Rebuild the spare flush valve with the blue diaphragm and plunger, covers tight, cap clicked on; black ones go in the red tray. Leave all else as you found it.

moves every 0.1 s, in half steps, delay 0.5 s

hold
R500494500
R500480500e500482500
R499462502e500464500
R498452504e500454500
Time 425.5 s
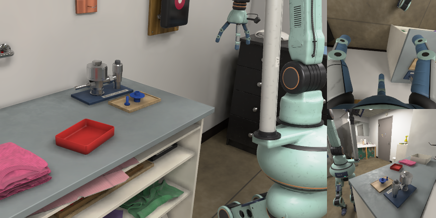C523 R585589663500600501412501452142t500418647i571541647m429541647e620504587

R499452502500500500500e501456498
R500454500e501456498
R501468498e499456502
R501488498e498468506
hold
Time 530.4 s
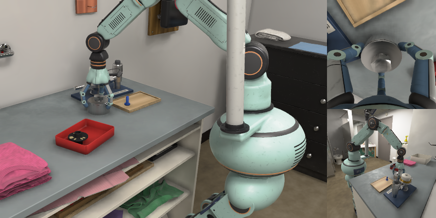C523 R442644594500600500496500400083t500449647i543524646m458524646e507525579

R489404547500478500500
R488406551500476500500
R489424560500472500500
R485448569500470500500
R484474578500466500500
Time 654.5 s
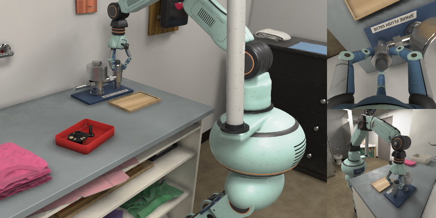C523 R454623656500600500401500512040t500473645i524514645m475514645e517530605

R498498499501584498500
R498498499501574498500
R500498500500564500500
R500498500500552500500
R498498499500544500500
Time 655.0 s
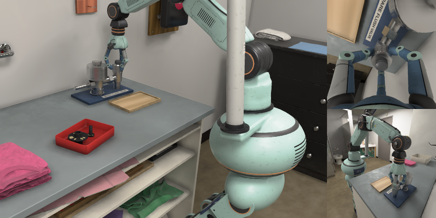C523 R453623656500600500439500579039t500473645i524513645m475514645e517530605

R498498499500534500500t500528485i461483474m537477474
R498498499500528500500
R497498501498520499500
R498498499498514499500m536476473
R498498499500510500500
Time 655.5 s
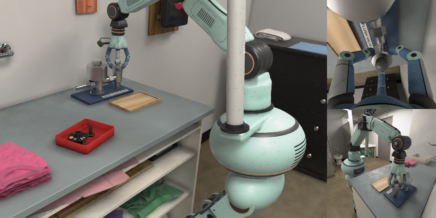C523 R453623656500600500495500600039t500473645i525512645m476515645e517530605

R498498499500510500500
R498498499500510500500i460485474m535475474
R497498501500510500500
R497498501500512500500i459486474m534473474
R500500500500500500500
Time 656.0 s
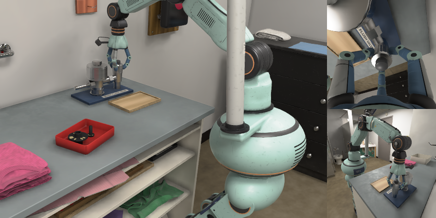C523 R453623656500600500515500599039t500473645i525512645m476515645e517530605

Ri458488473m533472473
hold
hold
hold
Rt500524488i462489478m531475478
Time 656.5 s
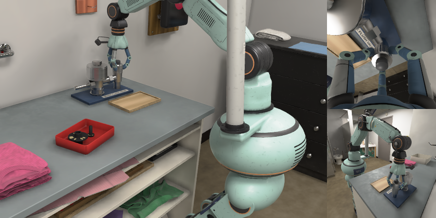C523 R453623656500600500521500598039t500473645i526511645m477517645e517530605

Rt500511496i483494494m514488494
Rt500499500i500500501m499500500
Rt500497500i502501500m498501500
Rt500496500i503502500m496502500
Rt500494500i504505500m494502500
Rt500494501i504506501m494501501
hold
Rt500498501
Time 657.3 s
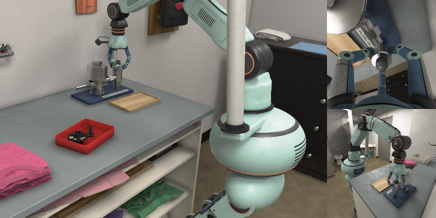C523 R453623656500600500519500598044t500471645i528512646m475517646e517530605

Ri500501500
hold
hold
R500486500t500491500i507505500m492504500
R500468500
R500442500
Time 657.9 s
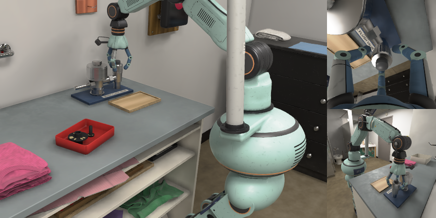C523 R453623656500600500520500598057t500464646i532518646m468519647e517530605

R503426497
R516418487
R532420474i501500500
R551438460
R566456449
R569468448
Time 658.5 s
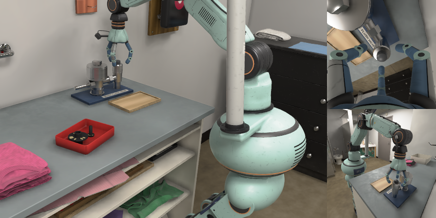C523 R453614656500600500520500598073t500455646i538523646m461522647e518527604

R563472452
R547478463
R532486474
R515494489
R503498497
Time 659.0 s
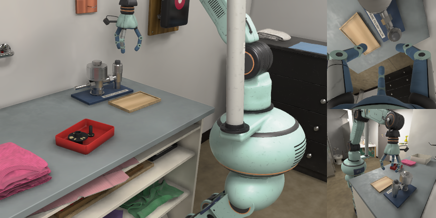C523 R466598646500600500520500598074t500455646i539523646m461523647e529511596

hold
hold
hold
hold
hold
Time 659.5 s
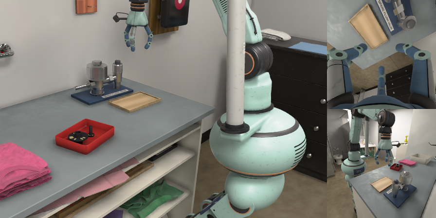C523 R475594639500600500520500598075t500455646i539523646m461523647e539502588

hold
hold
hold
hold
hold
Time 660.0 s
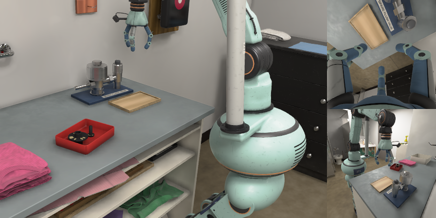C523 R475594639500600500520500598075t500455646i539523646m461523647e539502588

hold
hold
hold
hold
hold
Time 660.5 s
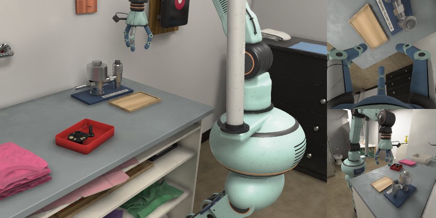C523 R475594639500600500520500598075t500455646i539523646m461523647e539502588

done
